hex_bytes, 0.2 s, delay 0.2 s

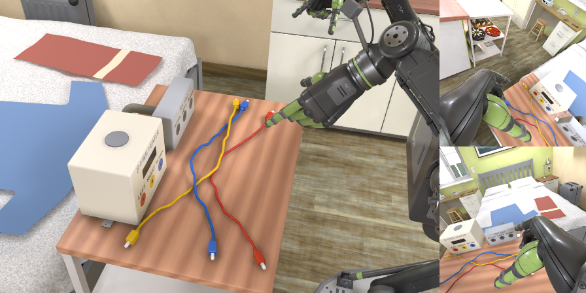R 260 607 1203, -55 62 -56, -76 -10 64, 72, tips 15 -12 123, 16 105 124, 6 44 74, -10 39 67, -22 39 60. L 130 521 711, -47 65 60, 61 -24 75, 72, tips 15 12 123, 16 -106 124, 6 -44 74, -10 -40 66, -22 -39 60. Base. Camera 1809, 0 66 75, 100 0 0

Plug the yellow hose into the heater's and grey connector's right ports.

80E7F080380080080040E8008008008008008008008008008008008008008008007F77F47F080080080040E80080080080080080080080080080080080080080080092A6F3814
